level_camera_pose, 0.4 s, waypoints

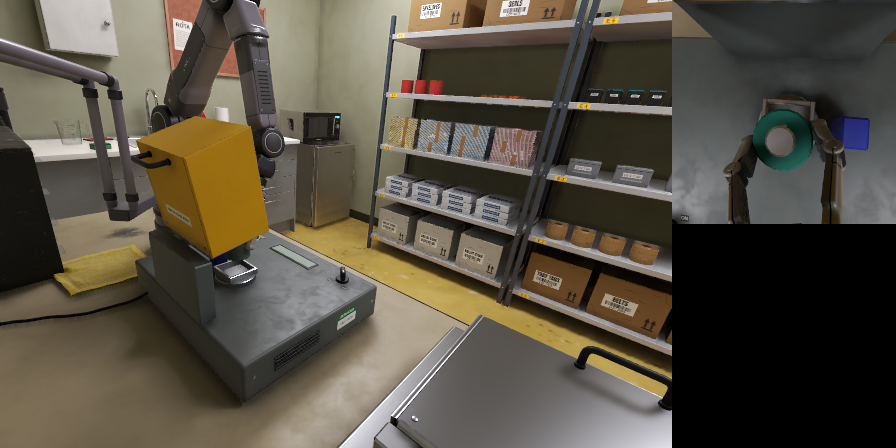R -175 274 593, -19 88 -43, -91 0 41, 47. Camera 436, 2 36 93, 100 -6 0
R456569398481588457409500541047

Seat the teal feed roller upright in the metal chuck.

R456572396480588458409500542030
